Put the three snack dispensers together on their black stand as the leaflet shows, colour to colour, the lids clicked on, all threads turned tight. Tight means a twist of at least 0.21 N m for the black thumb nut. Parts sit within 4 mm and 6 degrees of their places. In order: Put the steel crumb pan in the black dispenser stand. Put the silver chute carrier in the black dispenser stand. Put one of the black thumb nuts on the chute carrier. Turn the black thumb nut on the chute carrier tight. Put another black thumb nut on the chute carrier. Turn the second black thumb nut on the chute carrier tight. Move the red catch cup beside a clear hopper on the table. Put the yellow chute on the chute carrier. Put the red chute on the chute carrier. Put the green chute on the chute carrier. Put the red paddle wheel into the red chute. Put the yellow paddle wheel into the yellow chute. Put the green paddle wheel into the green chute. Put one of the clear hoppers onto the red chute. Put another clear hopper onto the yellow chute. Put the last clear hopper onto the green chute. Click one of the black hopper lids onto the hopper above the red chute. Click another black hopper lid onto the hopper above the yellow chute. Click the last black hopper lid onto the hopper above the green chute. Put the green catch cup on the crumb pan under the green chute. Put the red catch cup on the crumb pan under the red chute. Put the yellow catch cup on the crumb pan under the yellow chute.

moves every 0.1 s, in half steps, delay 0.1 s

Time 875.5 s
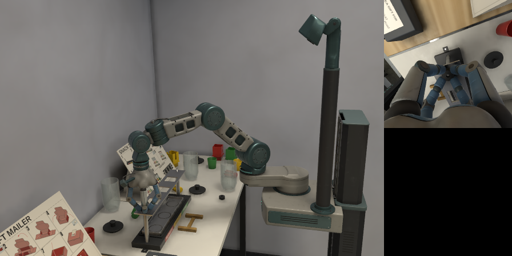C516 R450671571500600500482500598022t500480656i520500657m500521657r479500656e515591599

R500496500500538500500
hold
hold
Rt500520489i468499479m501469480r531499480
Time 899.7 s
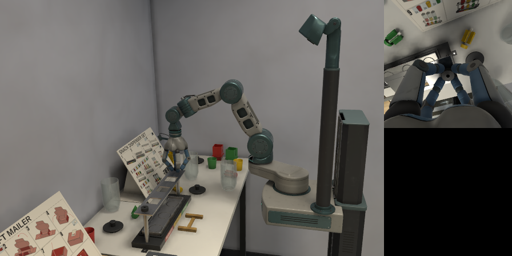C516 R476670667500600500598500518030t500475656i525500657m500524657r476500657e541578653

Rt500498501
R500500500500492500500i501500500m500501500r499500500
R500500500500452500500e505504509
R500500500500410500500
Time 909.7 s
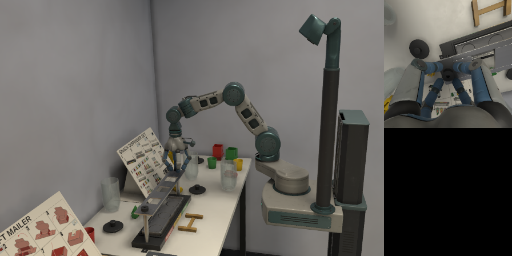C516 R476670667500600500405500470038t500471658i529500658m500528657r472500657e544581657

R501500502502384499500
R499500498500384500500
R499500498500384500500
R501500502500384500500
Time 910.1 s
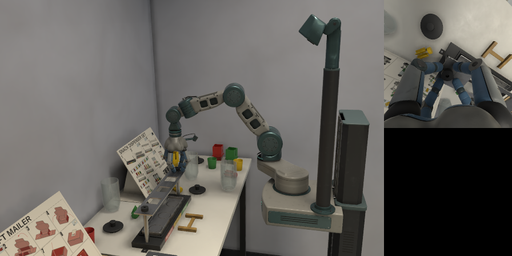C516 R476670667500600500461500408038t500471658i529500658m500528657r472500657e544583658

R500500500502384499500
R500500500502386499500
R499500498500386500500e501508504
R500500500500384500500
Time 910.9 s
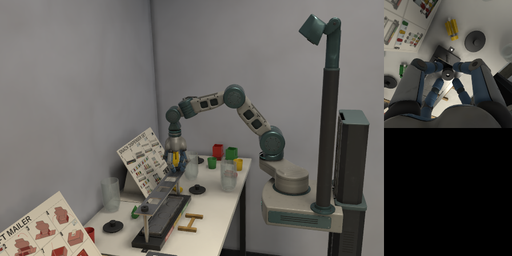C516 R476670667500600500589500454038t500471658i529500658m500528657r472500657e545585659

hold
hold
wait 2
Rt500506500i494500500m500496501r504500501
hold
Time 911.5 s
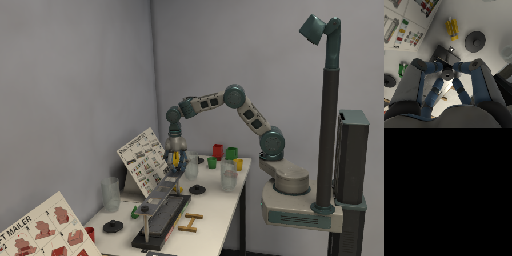C516 R476670667500600500589500455036t500472658i528500658m500528657r472500657e545584659

Rt500506500i494500500m500496500r505500500
Ri494500500m500494500r506500500
Rt500500499i494500500m500494500r506500500
R500500500i499500500r501500500
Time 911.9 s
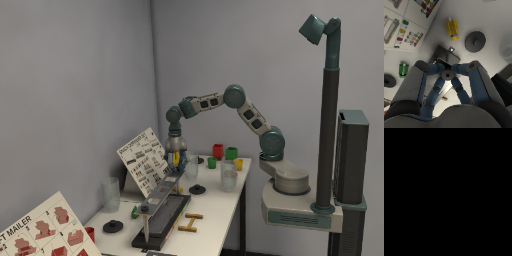C516 R476670667500600500589500454027t500476658i523500658m500522658r477500658e545584659

Rt500505498i493500497m500495498r506500497
Rt500513495i482500491m500485492r518500491
Rt500517493i476500487m500479488r524500488
Rt500515493r523500488
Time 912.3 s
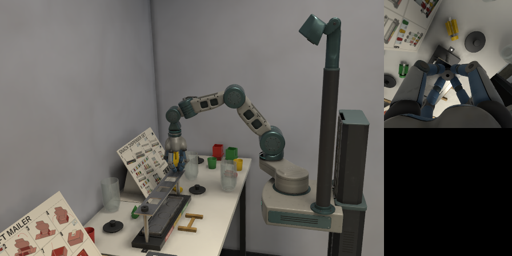C516 R476670667500600500589500454024t500478657i521500658m500520658r479500658e545585659

R500498500500526500500m500479488
R500498500500572500500i476500487
R500498500501604502500t500516493i475500486m500477487r524500487
R500498500501614502500t500517492i472500484m500475485r527500485e502500499
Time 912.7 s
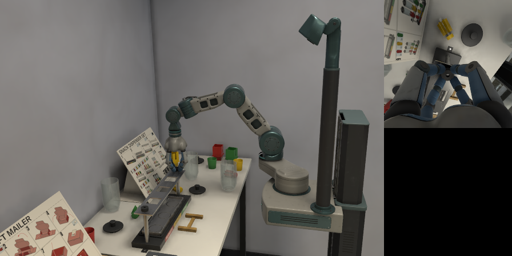C516 R476670667500600500568500427023t500478657i521500658m500520657r479500658e545584659

R500498500500616500500t500519490i470500482m500472483r530500482
R500498500500616500500
R500498500500618500500
R502498499498616501500
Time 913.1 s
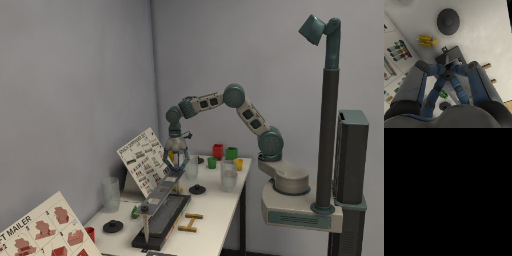C516 R476670667500600501478501403022t500479657i520500658m500520657r479500658e544583658

R502498499498616501500
R502498499500616500500
R502498499500616500500
R502498499500616500500e500500500
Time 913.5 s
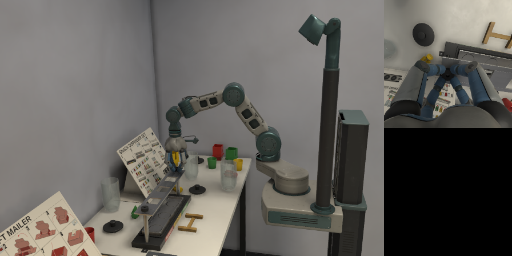C516 R476670667500600500411500454022t500479657i520500658m500520657r479500658e544582657

R502498499500616500500
R504498499500616500500
R504498499498616501500
R504498499498616501500
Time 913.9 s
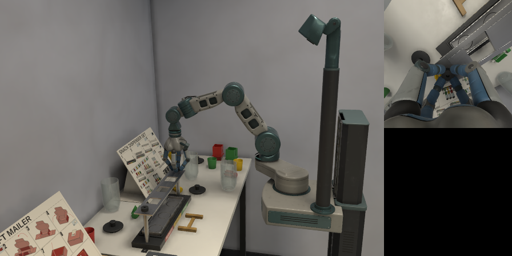C516 R476671667500600500408499538022t500479657i520500658m500520657r479500658e544581657

R504498499500616500500
R504498499499616498500t500518491i470500481m500471482
R503498497500616500500
R501498497500614500500e499498498
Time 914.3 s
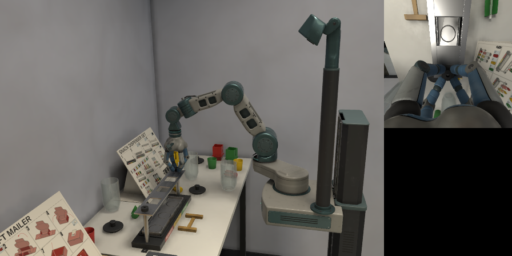C516 R476671667500600500469500595022t500479657i520500658m500520657r479500657e543580656

R501498497500614500500
R501498497498616501500
R501498497500616500500
R501498497500616500500
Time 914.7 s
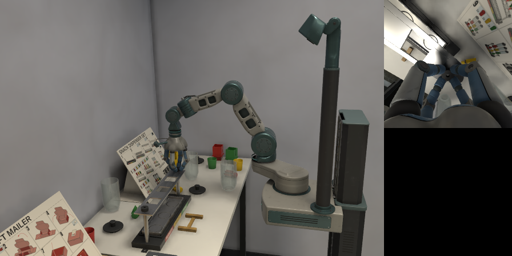C516 R476671667500600500543500590022t500479657i520500658m500520657r479500657e542580655

R501498497501616502500
R501498497501616502500
R501498497500590500500e499500496
R499498498500544500500
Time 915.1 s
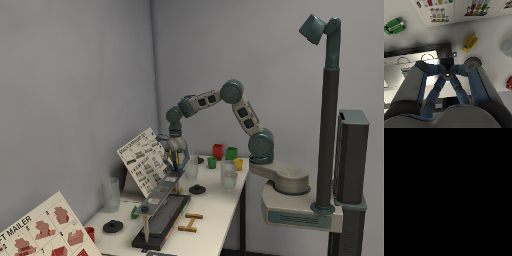C516 R476671667500600500596500528022t500479657i520500658m500520657r479500657e542578653

hold
hold
Rt500514494i476500487m500478487r523500487
Rt500505498i492500496m500492496r508500496
Rt500499500i501500500m500501500r499500500
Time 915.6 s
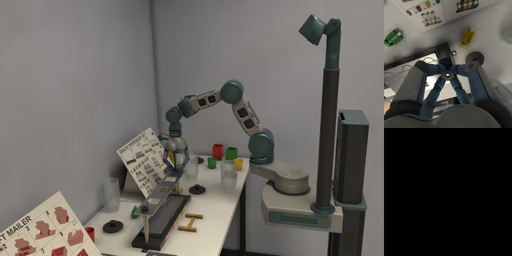C516 R476671667500600500598500517023t500478657i521500658m500520657r479500658e542578653

Rt500497500i503500500m500503500r497500500
Rt500495500i504500500m500505500r495500500
Rt500493500i507500499m500507500r493500500
Rt500496500m500506500r495500500
Ri503500500m500503500
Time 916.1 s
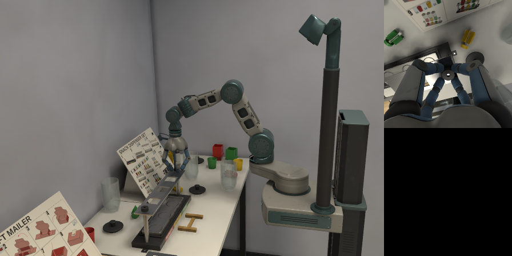C516 R476670667499600500598500518036t500472657i527500658m500527658r473500658e542578653

R503500501500492500500
R503500501499454498500
R500500500499414498500
R498500501500394500500
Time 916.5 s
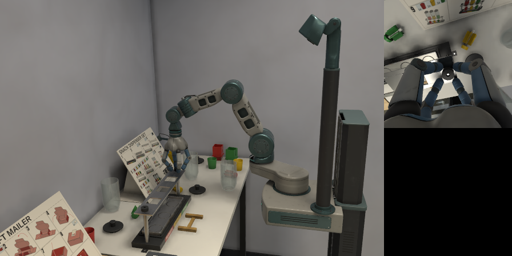C516 R476670667500600500592500540038t500471657i529500658m500528658r471500658e542579654

R500500500500390500500
R500500500500390500500
R500500500500390500500
R500500500500390500500
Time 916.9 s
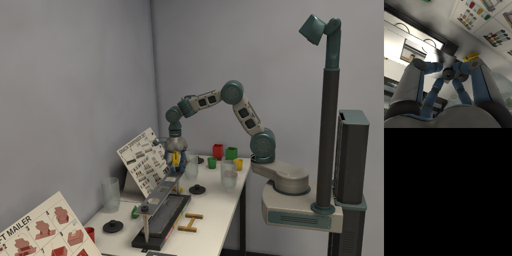C516 R476670667500600500534500594038t500471657i529500658m500528658r471500658e542579655

R500500500500392500500e506508511
R500500500500392500500
R503500501500390500500
R500498500500390500500
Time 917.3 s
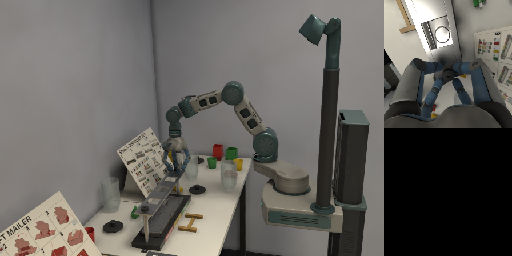C516 R476670667500600500464500593038t500471657i529500658m500528658r471500658e543580656

R500500500500390500500
R500500500500390500500
R500500500502390499500
R500500500502390499500
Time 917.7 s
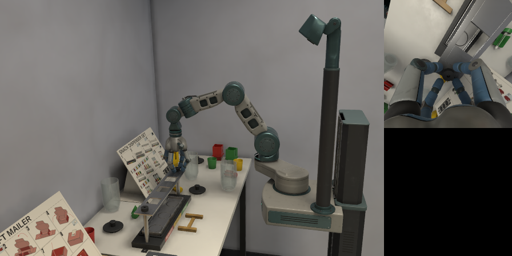C516 R476670667499600500404499527038t500471657i529500658m500528658r471500658e544581657

R500500500499390498500
R500500500499392498500e503510508
R500500500500392500500
R502500499500390500500
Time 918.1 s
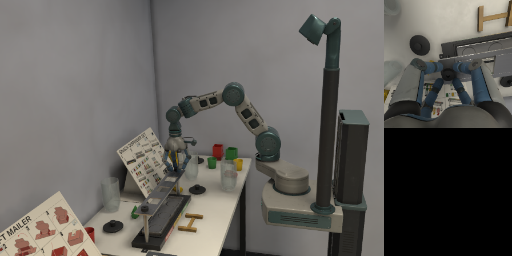C516 R476670667500600500410500457038t500471657i529500658m500528658r471500658e544582658

R499498498500390500500
R498500501502390499500
R501500502500390500500
R500500500500390500500
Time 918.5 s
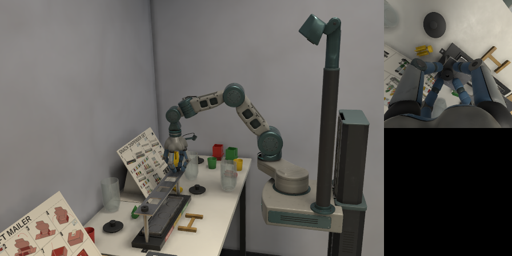C516 R476670667500600500470500404038t500471657i529500658m500528658r471500658e544583658

R499500498501398502500
R499500498501436502500
R500498500500478500500
hold
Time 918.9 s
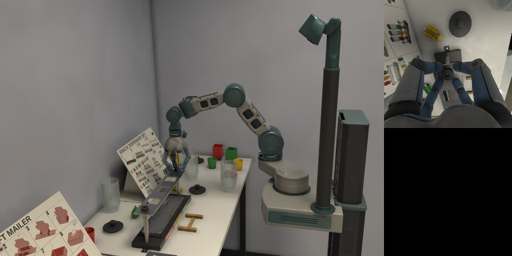C516 R476670667500600500539500408038t500471657i529500658m500528658r471500658e545583659

R500500500
hold
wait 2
R501502502
hold
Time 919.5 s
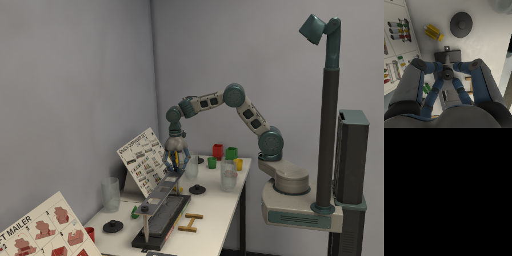C516 R476670667500600500538500408038t500471657i529500658m500528658r471500658e545583659

hold
hold
Rt500504501i494500500m500495500r506500500
Rt500504501
Rt500505500i494500500m500495500r506500500
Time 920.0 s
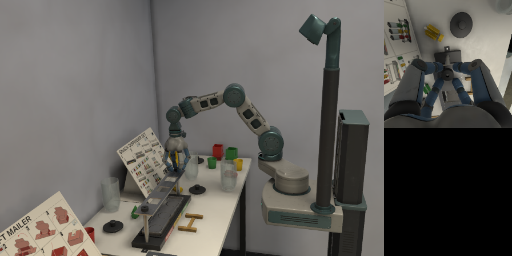C516 R476670667500600500538500408035t500473658i526500658m500526658r474500658e545583659

Rt500506500i494500500m500495500r506500500
Rt500506500i494500500m500495500r501500500
Rt500502499i498500499m500499499r503500499
Rt500511493i482500490m500483491r519500490
Rt500520488i470500481m500471482r532500481
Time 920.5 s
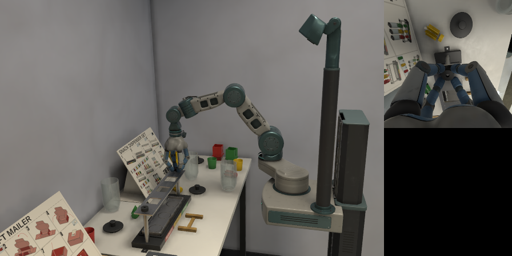C516 R476670667500600500538500408027t500477659i522500659m500523658r476500659e545583659

R500500500500506500500t500521488i468500480m500469481r533500480
R500498500500546500500m500470482e503504501
R499498498500590500500t500520490
R500498500500612500500t500521489i468500480m500469481r534500479
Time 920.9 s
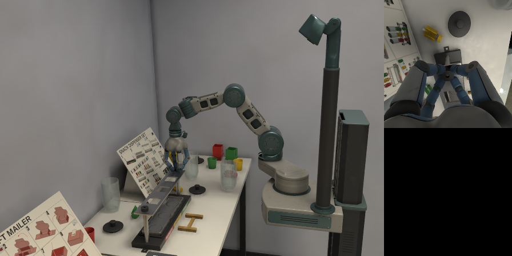C516 R476671667500600500525500403023t500479657i520500657m500521657r478500658e545584659

R500498500500616500500t500524487i465500476m500465477r538500475
R500498500500616500500t500526484i461500472m500462473r541500471
R500498500500614500500t500527483i460500470m500461471r543500469
R500498500500614500500t500527484m500461472
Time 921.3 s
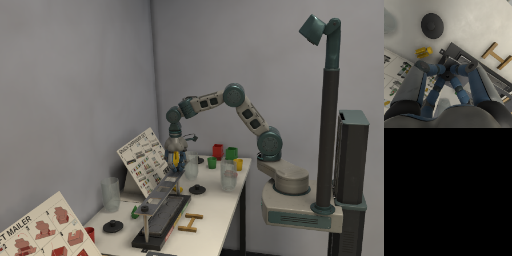C516 R476671667500600500444500417023t500479657i520500657m500521657r478500658e544583658

R501498502500616500500e500500500
R501498502500616500500
R503498501500614500500
R503498501498614501500
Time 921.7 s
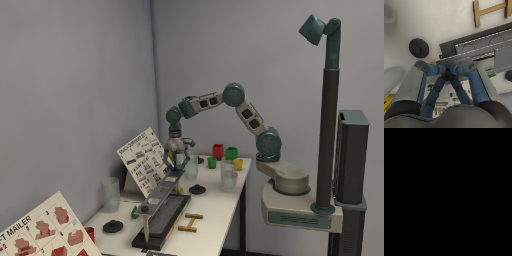C516 R476671667500600501400500499023t500479656i520500657m500521657r478500658e544582657

R503498501498616501500
R503498501497616499500
R503498501499606498500
R504498501500566500500
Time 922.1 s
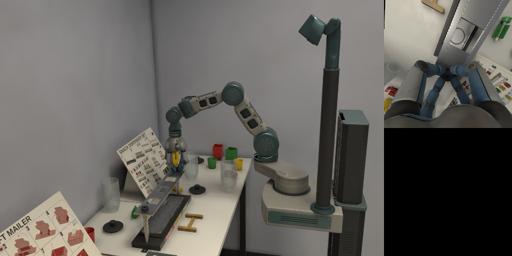C516 R476671667500600500426500567023t500479656i520500657m500521657r478500658e543581656

R504498501500524500500
hold
hold
R504498499500546500500e504502505
